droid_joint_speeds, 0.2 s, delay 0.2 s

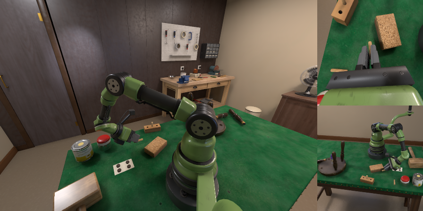R joints 1 66 88 -60 76 -63, 274 -106 65, -46 -56 -69, -87 43 24, 8. Camera 28 292 441, 28 -87 -41, -95 -30 0

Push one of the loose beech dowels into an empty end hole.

[1.11, -0.20, -0.20, 0.93, -0.29, -1.63, 1.00]
